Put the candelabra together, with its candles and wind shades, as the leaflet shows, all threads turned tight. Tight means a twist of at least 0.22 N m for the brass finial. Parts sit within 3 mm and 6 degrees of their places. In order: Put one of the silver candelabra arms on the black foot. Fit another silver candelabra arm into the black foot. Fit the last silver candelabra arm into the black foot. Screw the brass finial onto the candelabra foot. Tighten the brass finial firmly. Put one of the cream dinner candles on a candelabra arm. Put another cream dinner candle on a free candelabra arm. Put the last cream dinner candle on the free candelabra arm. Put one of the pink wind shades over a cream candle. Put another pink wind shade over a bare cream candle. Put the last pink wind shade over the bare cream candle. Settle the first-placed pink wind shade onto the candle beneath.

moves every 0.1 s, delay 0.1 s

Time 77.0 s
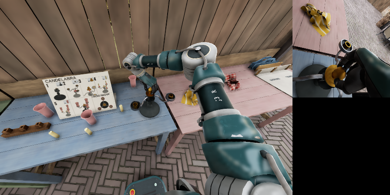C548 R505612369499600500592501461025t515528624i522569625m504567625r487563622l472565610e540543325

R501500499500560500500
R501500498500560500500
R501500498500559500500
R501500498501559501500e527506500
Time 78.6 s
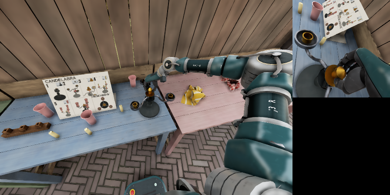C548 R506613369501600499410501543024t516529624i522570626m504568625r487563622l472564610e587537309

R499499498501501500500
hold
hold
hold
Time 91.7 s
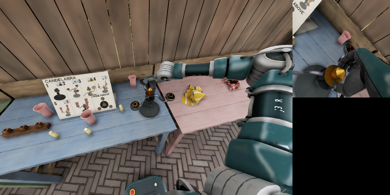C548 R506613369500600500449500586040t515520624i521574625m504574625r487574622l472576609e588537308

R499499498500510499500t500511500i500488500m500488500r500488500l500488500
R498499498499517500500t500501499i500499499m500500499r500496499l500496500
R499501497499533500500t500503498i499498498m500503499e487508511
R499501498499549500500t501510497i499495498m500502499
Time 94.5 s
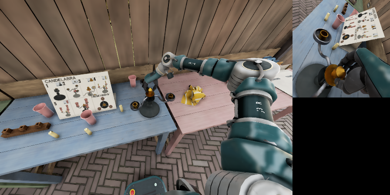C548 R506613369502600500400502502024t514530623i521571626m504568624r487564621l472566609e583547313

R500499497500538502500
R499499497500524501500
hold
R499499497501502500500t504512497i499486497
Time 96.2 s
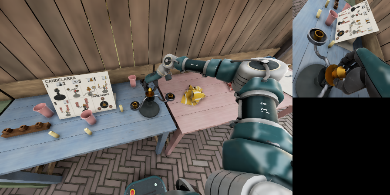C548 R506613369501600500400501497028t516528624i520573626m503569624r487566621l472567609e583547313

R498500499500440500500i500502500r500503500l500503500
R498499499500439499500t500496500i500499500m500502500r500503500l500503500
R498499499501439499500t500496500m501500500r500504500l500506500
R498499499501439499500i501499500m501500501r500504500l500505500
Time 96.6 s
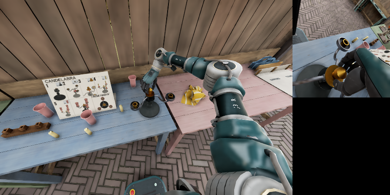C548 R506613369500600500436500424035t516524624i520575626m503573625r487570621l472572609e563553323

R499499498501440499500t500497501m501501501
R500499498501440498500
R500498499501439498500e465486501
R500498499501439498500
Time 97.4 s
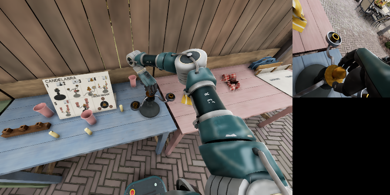C548 R505613369499600500586501449039t515520625i521574626m504574625r487574621l472576609e540545325

R500499498500440499500
R500498498500440499500
R500499498500440500500e536482490
R500499498501440500500
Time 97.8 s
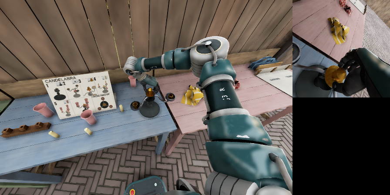C548 R506613369500600499595500532039t515520625i521574626m504574625r487574621l472576609e550536323

R500499497501440500500
R500499497500440500500
R500499498500440500500e554512481
R500499499501443500500
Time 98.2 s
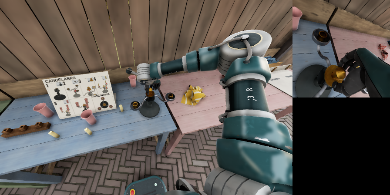C548 R506613368500600499536501593039t515520625i521574626m504574625r487574621l472576609e569532317

R501500499501449501500
R501500499500454501500
R500499500501467501500
R500498501501484501500
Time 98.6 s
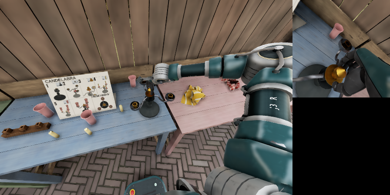C548 R506613368501600499462501592039t515520625i521574626m504574625r487574621l472576609e585536310

R499499500
hold
Rt500502500i500498500m500499500l500499500
R500499499500502500500t500507500i500493500m500493500r500494500l500494500
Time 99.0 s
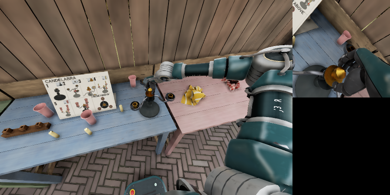C548 R506613369500600500449500586039t515520625i521574626m504574625r487574621l472576609e587537309

R500499499500504500500t500512500i500487500m500488500r500489500l500488500
R499499499500508500500t500504499i500497499m500499499r500493500l501493500
R499500498500513500500t500507498i499496498m500501499
R499501497499526499500t502514495i499493497m500500498e491506508
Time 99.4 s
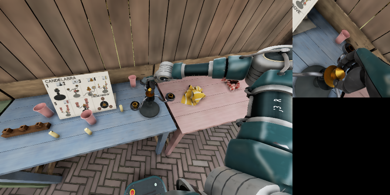C548 R506613369500600500454500589027t515526625i522569626m504567626r487566621l472567609e587537309

R499500498499543499500t502516495i499491498m500497499
R498500499500555500500t502515496i499488497m500496499r500499500
R498500500500560500500t502514496r500498500l500499500
R498500500500562500500t503515496
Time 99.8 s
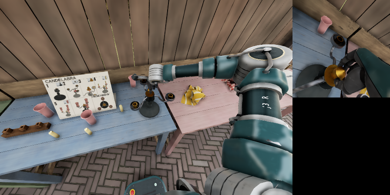C548 R506613368500600499507501600025t514529623i521570625m504568624r487566621l473567609e579538314

R499500500500562499500e447502520
R499500500499562499500e447502516
R499500501499562500500
R499500501500563500500e455513510
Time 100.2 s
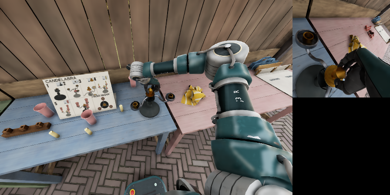C548 R506613369500600500581500558025t514528624i521569625m504567624r487564621l473567609e558539323

R500500500500563500500e458508506
R500500500500562500500e463508504
R500500500500562501500t506516496i500490498l500499500
R500500499500562501500
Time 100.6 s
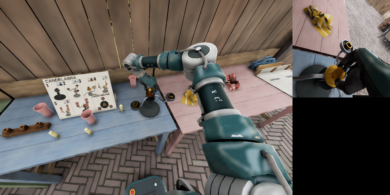C548 R506613369500600501593500464025t512528624i521569625m504567624r487564621l473566609e540544325

R501500499500562501500
R501500499500562501500
R501500499500563501500t508516496m500497499
R501500499500554501500
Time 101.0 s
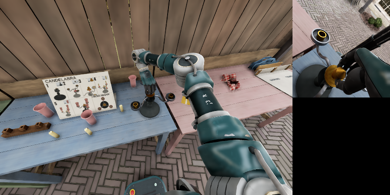C548 R506613369500600501542500409025t512528624i522569625m504567624r487564621l473566609e539550326

R501500498500538501500
R501500498500526501500t509516495
R499499498500497500500
hold
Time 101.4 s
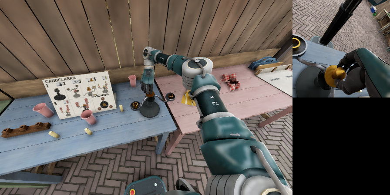C548 R506613369501600500484500401025t512528624i522568625m504567624r487564621l473566609e547553325

hold
hold
hold
R500499497500500500500
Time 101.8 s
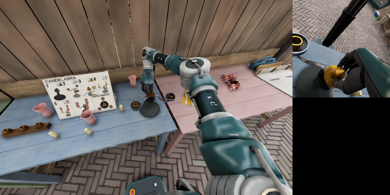C548 R505613369501600500495500400025t517528624i522569625m504566624r487564621l473566609e544553326

hold
hold
hold
R500499498501499501500t503516496i499491498
R501499498501498501500t501507498i499496499m500499500
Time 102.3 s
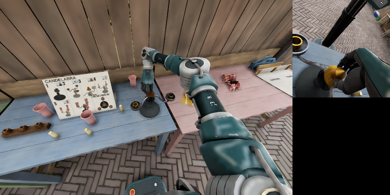C548 R505613368501600499495499400025t517527624i522568625m504566624r487564621l473566609e544553325

R501500498501496501500t500499500i500501500m500501500
R501500499501493501500r500501500l500501500
R501500500501491501500t501499500i501502500m500502500r500502500l500502500
R501500500501491501500t501498500i500502500m500503500r500503500l500503500
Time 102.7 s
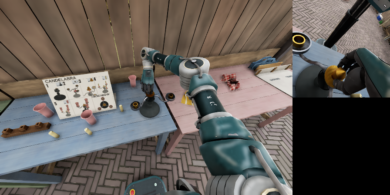C548 R506613369500600500502500400028t516525624i521570625m504567624r487564621l473566609e543553326

Rt500496500i500504500m500504500r500505500l500505500
Rt499495500m500506500r500508500l500509500
Rm500505501r500507500
Rm500502501
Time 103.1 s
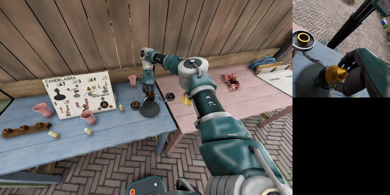C548 R506613369500600500508500400037t516521624i522574625m504573624r487572621l473574609e542553326

Rt499499500
Ri499500500
R499499498
R498499498
hold
R499499498
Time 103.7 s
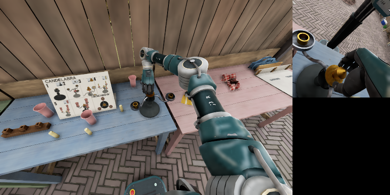C548 R505613369500600501508501400039t515520624i521574625m504574625r487574621l473576609e542553326

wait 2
R500499498t500505500i500494500m500494500r500495500l500495500
R500498497500501500500t500511500i500488500m500489500r500489500l500489500
R500498497500503500500t500511500i500489500m500489500r500489500l500489500
R500499498500504500500t500501500i500499499m500501500r501497500l500497500
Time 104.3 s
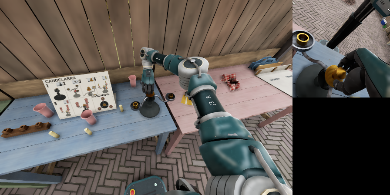C548 R506613369500600500506500400026t515526625i521568627m503567626r487565621l473567609e543552326

R500500499500505500500t501512496i500494497m501500498
R500500499500507500500t503524491i499487495m501496497r500502500
R500499498500509499500t503528489i499484495m501493497
R500499498500510500500t504529489i499481494m500489496
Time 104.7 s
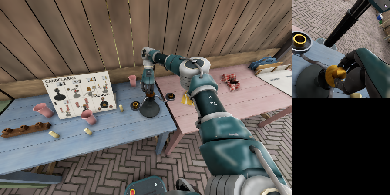C548 R506613369500600500497500400024t514529623i521569625m504569625r487566621l473568609e544553326

R499499497500511500500i499480494m500488496r500496500l500496500
R499499497500511500500t506528489
R499500498500511500500
R499500498500511500500
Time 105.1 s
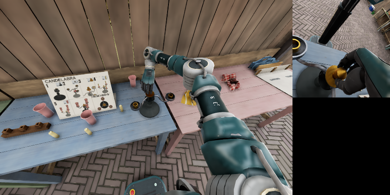C548 R506613369500600500482500402024t512529623i521568625m504568625r487562621l472564609e547553326

R499500498501511500500
R499500498501511500500t508529488
R499500498500511500500
R499500498500511500500
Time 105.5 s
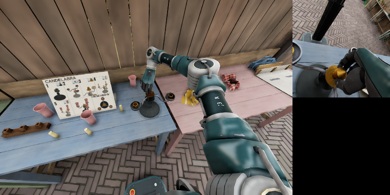C548 R506613369500600500467500406024t513529623i521568625m504568625r487562621l472564609e552553325

R499500498500512500500
R500500498500512501500
R500500498500511501500
R499500498500511500500t508529488
